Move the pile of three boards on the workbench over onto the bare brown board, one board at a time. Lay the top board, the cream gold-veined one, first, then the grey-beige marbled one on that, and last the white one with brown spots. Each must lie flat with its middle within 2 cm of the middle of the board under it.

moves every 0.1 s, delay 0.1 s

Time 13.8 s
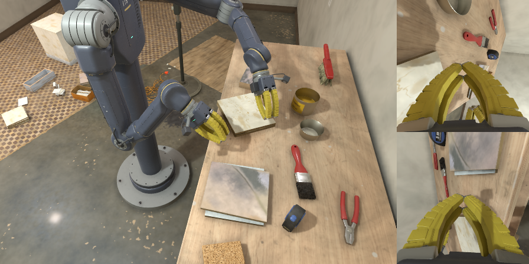C549 R522668391575558468447582523000e422699423 L568668417522565427519424438000e536621545

R500501445500492501500e480483438 L485500466500494500500
R499500445500491500500 L484500467500495500500
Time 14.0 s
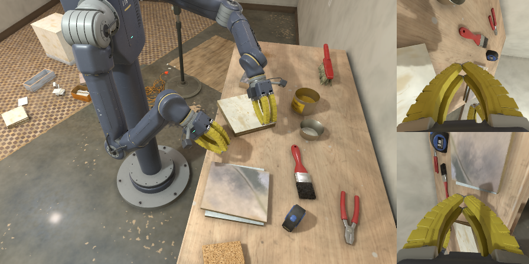C549 R522668380576558472445581520000e419696410 L565668410525565428522424439000e535621538

R499500445500489499500 L484500466500496499500
R499500444500488498500 L484500466499496499500
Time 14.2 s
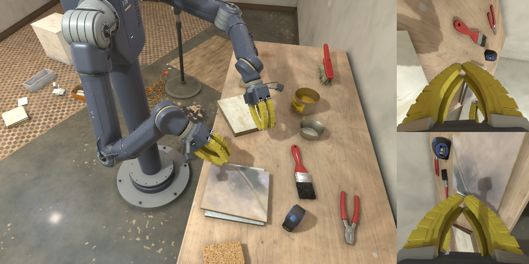C549 R523668371577558476444581518000e415692398 L562668404527565429524424440000e533622531

R500500444500488497500 L484500466498497499500
R500500445500488497500e483477463 L484500467497498499500
